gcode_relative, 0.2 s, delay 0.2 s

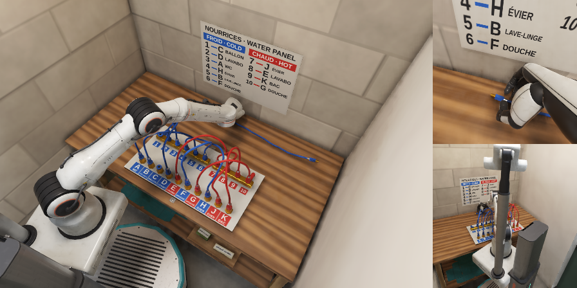R 791 -354 14, 25 36 -90, 91 -41 9, 9, tips 24 45 154, 25 88 156, 9 61 105, -14 57 94, -30 56 84. Base. Camera -202 -568 1124, 58 14 -80, 24 -97 0

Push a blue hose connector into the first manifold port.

G91 G1 X-0.1 Y0.4 Z-1.5 A0.0 B0.0 C0.0 S8.7
